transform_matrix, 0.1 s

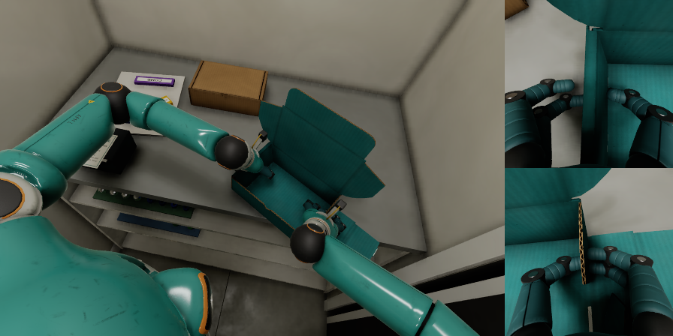R 538 -108 16, 72 4 -69, -2 -100 -8, 0, tips 0 -10 129, 12 5 130, -12 5 131. L 530 136 26, 56 8 -82, 1 -100 -9, 32, tips 0 32 130, 12 -26 129, -12 -8 130. Base. Camera 156 -113 667, 45 32 -83, 66 -75 7
right matrix: 0.689 -0.018 0.724 0.538 -0.069 -0.997 0.041 -0.108 0.721 -0.078 -0.688 0.016; gripper: 0.000; thumb: 0.000 -0.010 0.129; index: 0.012 0.005 0.130; middle: -0.012 0.005 0.131
left matrix: 0.826 0.007 0.563 0.530 -0.043 -0.996 0.075 0.136 0.561 -0.087 -0.823 0.026; gripper: 0.032; thumb: 0.000 0.032 0.130; index: 0.012 -0.026 0.129; middle: -0.012 -0.008 0.130
base: 0.000 0.000 0.000

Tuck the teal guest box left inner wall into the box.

right matrix: 0.688 -0.020 0.725 0.538 -0.073 -0.996 0.041 -0.109 0.722 -0.081 -0.687 0.015; thumb: 0.000 0.005 0.119; index: 0.012 -0.009 0.119; middle: -0.012 -0.010 0.121
left matrix: 0.826 0.007 0.563 0.530 -0.043 -0.996 0.076 0.136 0.561 -0.087 -0.823 0.025; gripper: 0.001; thumb: 0.000 0.013 0.122; index: 0.012 -0.014 0.124; middle: -0.012 0.004 0.121
